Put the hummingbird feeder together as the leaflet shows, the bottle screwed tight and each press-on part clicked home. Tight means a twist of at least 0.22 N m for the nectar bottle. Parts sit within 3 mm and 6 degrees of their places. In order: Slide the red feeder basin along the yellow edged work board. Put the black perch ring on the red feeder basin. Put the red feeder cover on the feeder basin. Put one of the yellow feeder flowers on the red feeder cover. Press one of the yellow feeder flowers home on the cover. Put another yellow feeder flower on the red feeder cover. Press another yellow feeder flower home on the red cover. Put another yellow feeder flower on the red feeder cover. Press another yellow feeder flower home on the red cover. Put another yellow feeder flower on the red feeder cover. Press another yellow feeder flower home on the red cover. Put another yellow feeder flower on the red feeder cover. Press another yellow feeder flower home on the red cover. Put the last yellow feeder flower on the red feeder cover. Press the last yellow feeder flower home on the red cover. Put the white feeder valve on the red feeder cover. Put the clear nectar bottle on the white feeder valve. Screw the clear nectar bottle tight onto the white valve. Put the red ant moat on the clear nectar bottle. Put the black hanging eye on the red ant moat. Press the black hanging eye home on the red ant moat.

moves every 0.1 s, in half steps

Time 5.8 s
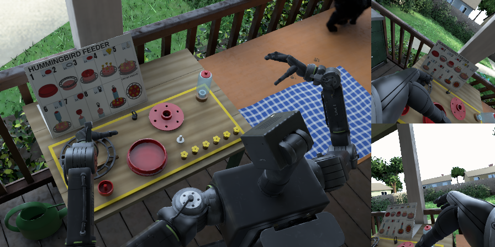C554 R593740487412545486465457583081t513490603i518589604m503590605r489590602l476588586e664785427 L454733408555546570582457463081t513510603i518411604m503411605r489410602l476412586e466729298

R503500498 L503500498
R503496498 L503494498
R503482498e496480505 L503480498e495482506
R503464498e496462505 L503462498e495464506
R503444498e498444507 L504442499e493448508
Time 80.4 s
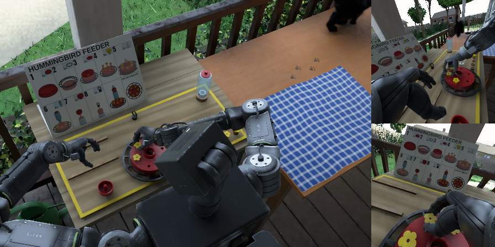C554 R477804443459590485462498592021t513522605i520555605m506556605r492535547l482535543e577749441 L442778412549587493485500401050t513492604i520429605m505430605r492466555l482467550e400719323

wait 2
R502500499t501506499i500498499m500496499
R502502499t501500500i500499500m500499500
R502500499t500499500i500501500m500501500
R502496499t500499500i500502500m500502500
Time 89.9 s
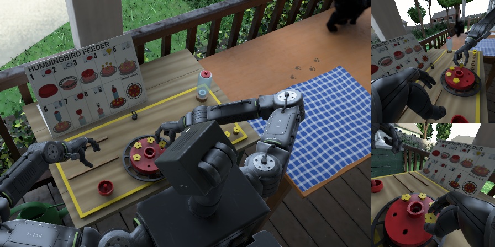C554 R499801443472589463421500561020t513523604i520555605m505557605r492536547l482535543e599733439 L442778412549587493485500401050t513492604i520429605m505430605r492466555l482467550e400719323

hold
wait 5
R502500499
hold
hold
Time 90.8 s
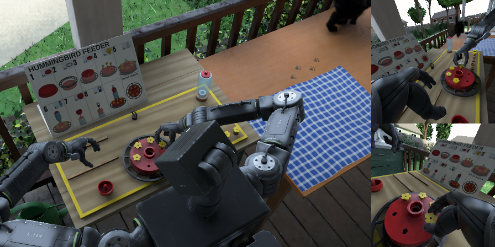C554 R499801443472589463421500561021t512523604i520556605m505557605r492536547l482535543e599733439 L442778412549587493485500401050t513492604i520429605m505430605r492466555l482467550e400719323

R502498499
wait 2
R502502496508500497500
R501504494512500493500
R501506494514500492500
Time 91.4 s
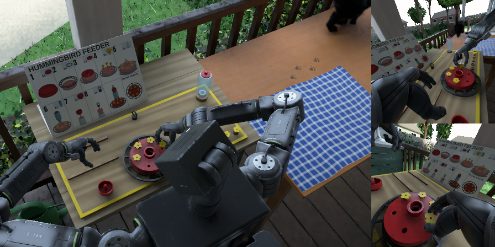C554 R500802443473590466421500561021t512523604i520556605m505557605r492536547l482535543e599734439 L442778412549587493485500401050t513492604i520429605m505430605r492466555l482467550e400719323

R499508496511500495500
R500512497
R500514497
hold
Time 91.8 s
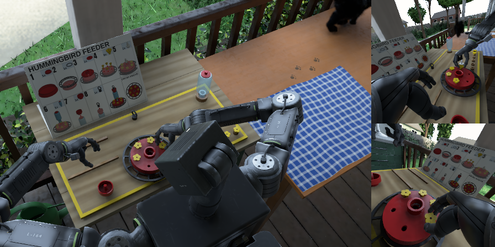C554 R499803443475592470421499561021t512523604i520556605m505557605r492536547l482535543e598735439 L442778412549587493485500401050t513492604i520429605m505430605r492466555l482467550e400719323

R500506497
hold
hold
R502500499
Rt501508498m500495498
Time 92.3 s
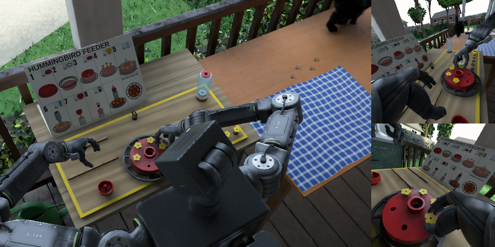C554 R499804443475592470421499561021t512523604i520556605m505557605r492536547l482535543e598736439 L442778412549587493485500401050t513492604i520429605m505430605r492466555l482467550e400719323

Rt501506499i500497500m500496499
R502500499t500502500i500499500m500499500
R502502499t500499500i500501500m500501500
R502500499t500499500m500502500
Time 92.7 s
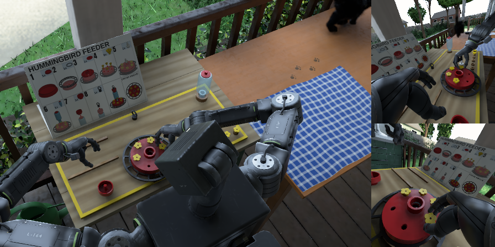C554 R500805443475592470421499561023t513521605i521556605m505558606r492536547l482535543e598736439 L442778412549587493485500401050t513492604i520429605m505430605r492466555l482467550e400719323

R500496497t500498500i500502500m500502500
R500486497t500498500i500503500m500503500
R500478497t500496500i500504500m500504500
R500474497m500503500r500498502l500499502
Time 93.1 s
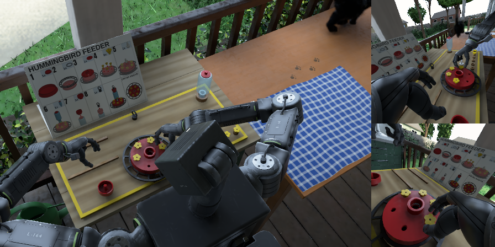C554 R499803443475592470421499561029t513519605i521560605m505562606r492536547l482535543e599735439 L442778412549587493485500401050t513492604i520429605m505430605r492466555l482467550e400719323

R502476496r500499505l500499504
R506482491496498495500i499501500r500499504e496480505
R511486485493494490500t500499500i499501500
R516492478489492485500r500500502l501499503
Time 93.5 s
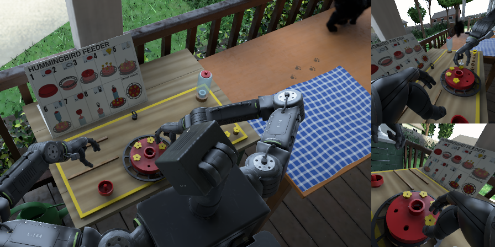C554 R500800442478592468420502560032t512517605i520561605m505562606r492534551l482534547e599733439 L442778412549587493485500401050t513492604i520429605m505430605r492466555l482467550e400719323

R518494477489492485500i500501500
R513502481492494489500
R509512486494496492500r500500502l500500502
R505518489
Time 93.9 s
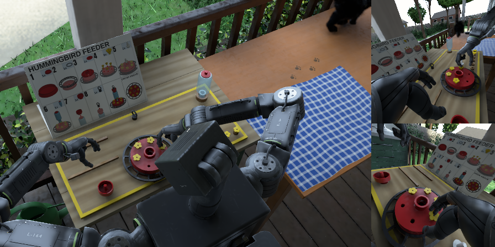C554 R502801439485592463418509557033t512517605i520562605m505562605r492534554l482533549e598730440 L442778412549587493485500401050t513492604i520429605m505430605r492466555l482467550e400719323

R502524493r500500502
R501528494
R502532493
R502528493
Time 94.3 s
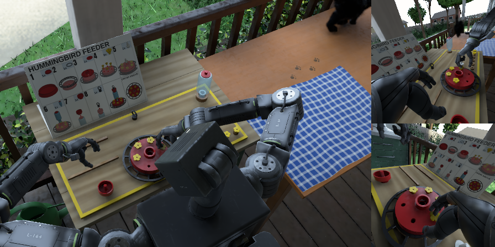C554 R502802439484592464418508557031t512517605i520562605m506559602r492534555l482533550e598731440 L442778412549587493485500401050t513492604i520429605m505430605r492466555l482467550e400719323

R505524494m499504504
R508506497
R509486499m498506506
R509472499m498507507
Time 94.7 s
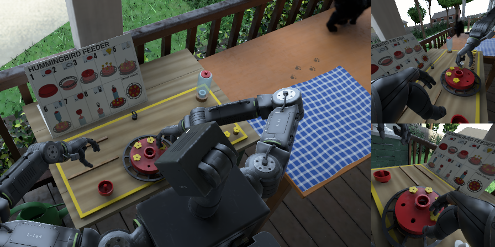C554 R502801439485592463418509557032t512517605i520562605m506561604r492534555l482533550e598731440 L442778412550587493485500401050t513492604i520429605m505430605r492466555l482467550e400719323

R507466500m498506506
R503470500m499505503
Rm500499499
Rm501497497
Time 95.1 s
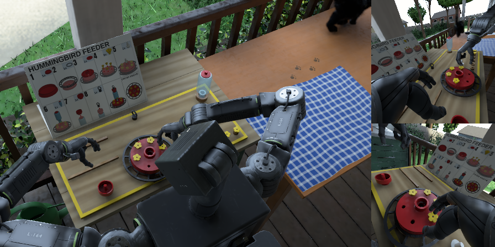C554 R503798439485592463418510557034t512516605i520562605m504565608r492534555l482533550e599729439 L442778412549587493485500401050t513492604i520429605m505430605r492466555l482467550e400719323

Rm501496497
hold
hold
R522500506501500502500t500499500i500501500m500501500e515490494
R545500517500498503500
